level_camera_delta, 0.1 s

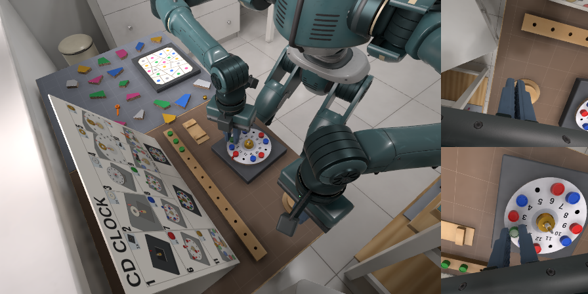R -1 526 408, 0 100 0, 90 0 -43, 14. L 126 474 171, 0 100 -1, -57 0 82, 3. Base. Camera 1332, -5 81 58, 100 6 0

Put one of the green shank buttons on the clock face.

R500501500500499500510 L500500500500500500503 B500500500
